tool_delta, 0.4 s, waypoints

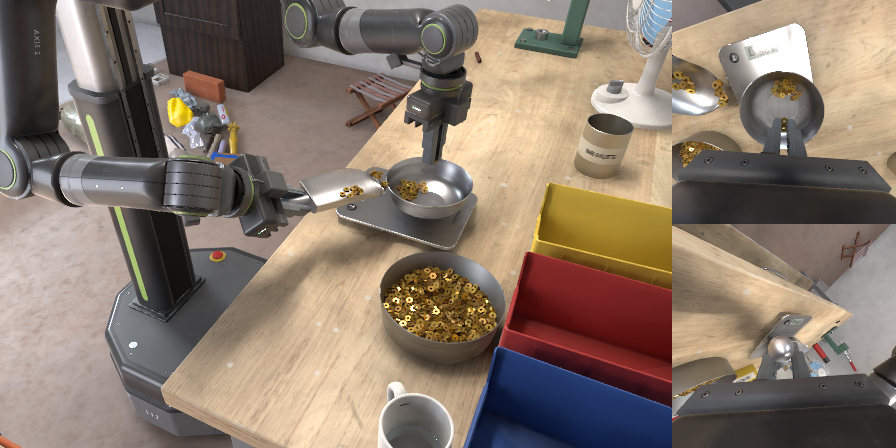R -57 540 698, 58 57 58, -34 -48 81, 17. L 163 521 804, 0 100 0, 72 0 69, 8. Camera 644, 0 64 77, 100 0 0

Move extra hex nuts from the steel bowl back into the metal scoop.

R500500500500500500483 L498499484500500510499
